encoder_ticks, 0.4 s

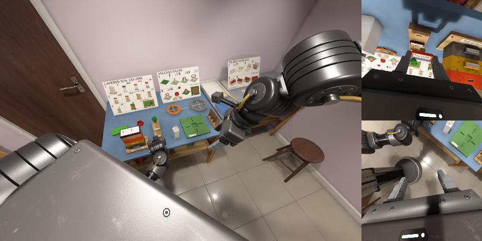R joints 108 9 -86 122 -68 12 -66, 373 35 482, -3 33 -94, 100 8 0, 74. L joints -8 -4 0 102 51 -44 -8, 435 400 95, 50 51 -70, -71 70 0, 49. Torso joints 928. Base. Head 28 50. Camera 118 36 840, 57 30 -77, 47 -88 0
3277,2156,1070,3436,1278,2182,1297,74,1958,1998,2049,3208,2623,1551,1952,49,928,0,0,2048,2365,2616

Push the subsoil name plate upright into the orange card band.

3277,2155,1070,3435,1278,2182,1297,74,1864,2006,2005,3180,2589,1838,2067,48,928,0,0,2048,2365,2616
